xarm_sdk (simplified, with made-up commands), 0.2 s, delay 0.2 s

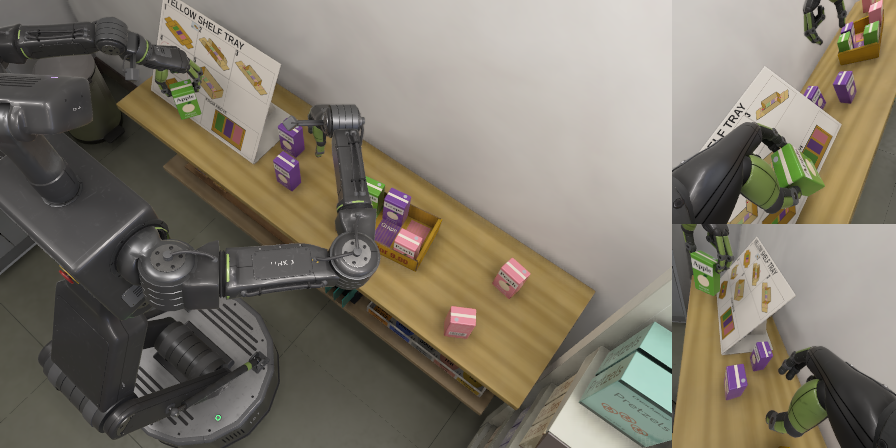R 525 -118 1008, -13 10 -99, 66 75 -1, 54, tips 15 12 124, 24 82 126, 7 81 125, -10 40 64, -22 39 58. L 430 248 1010, 0 0 -100, -86 51 0, 51, tips 15 -14 124, 24 -79 126, 6 -79 125, -10 -43 56, -22 -42 51. Base. Camera -64 -692 2116, 35 31 -88, 64 -77 -1
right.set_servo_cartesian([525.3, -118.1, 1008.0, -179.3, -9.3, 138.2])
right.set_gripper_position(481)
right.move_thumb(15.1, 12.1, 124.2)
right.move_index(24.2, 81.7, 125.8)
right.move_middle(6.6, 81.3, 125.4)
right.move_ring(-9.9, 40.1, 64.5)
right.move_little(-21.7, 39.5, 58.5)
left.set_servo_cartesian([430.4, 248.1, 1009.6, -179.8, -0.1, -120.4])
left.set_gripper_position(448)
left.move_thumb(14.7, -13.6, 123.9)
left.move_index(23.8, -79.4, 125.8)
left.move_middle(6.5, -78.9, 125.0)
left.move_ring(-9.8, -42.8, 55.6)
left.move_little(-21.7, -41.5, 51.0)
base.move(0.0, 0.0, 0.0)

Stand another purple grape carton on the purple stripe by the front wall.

right.set_servo_cartesian([560.0, -11.5, 983.1, -179.6, -3.0, 107.3])
right.set_gripper_position(480)
right.move_thumb(15.2, 12.4, 124.2)
right.move_index(24.2, 81.3, 125.8)
right.move_middle(6.7, 81.1, 125.4)
right.move_ring(-10.0, 39.9, 65.8)
right.move_little(-21.6, 39.6, 59.1)
left.set_servo_cartesian([426.7, 263.3, 1002.6, -180.1, 0.2, -118.1])
left.set_gripper_position(318)
left.move_thumb(14.9, -25.7, 122.3)
left.move_index(23.0, -75.0, 125.3)
left.move_middle(6.1, -71.4, 123.9)
left.move_ring(-10.0, -42.6, 55.8)
left.move_little(-21.2, -41.1, 51.4)
base.move(0.0, 0.1, 0.0)
